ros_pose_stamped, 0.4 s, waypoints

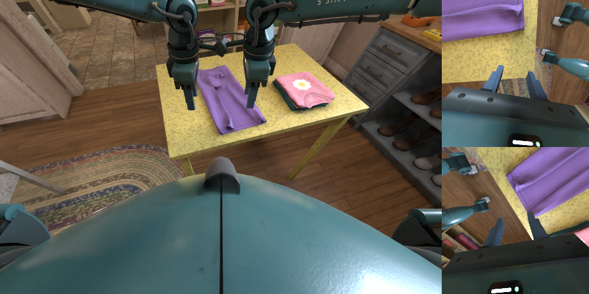R 487 -83 967, 0 0 -100, 100 0 0, 50. L 487 85 959, -1 1 -100, -100 1 1, 50. Base. Head 0 56. Camera 100 -1 1281, 56 0 -83, 0 -100 0
right_pose: {position: {x: 0.4871, y: -0.0826, z: 0.9666}, orientation: {x: 0.705, y: 0.709, z: 0.001, w: 0.000}}
right_gripper: {position: 0.0498}
left_pose: {position: {x: 0.4867, y: 0.0845, z: 0.9592}, orientation: {x: -0.703, y: 0.711, z: 0.006, w: 0.002}}
left_gripper: {position: 0.0496}
base: {forward: 0.0000, left: 0.0000, turn_left: 0.000}
head: {pan: 0.002, tilt: 0.979}

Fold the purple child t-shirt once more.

right_pose: {position: {x: 0.4872, y: -0.0821, z: 0.9666}, orientation: {x: 0.705, y: 0.709, z: 0.001, w: 0.001}}
left_pose: {position: {x: 0.4868, y: 0.0850, z: 0.9591}, orientation: {x: -0.703, y: 0.711, z: 0.006, w: 0.002}}
base: {forward: 0.0084, left: -0.0641, turn_left: 0.086}
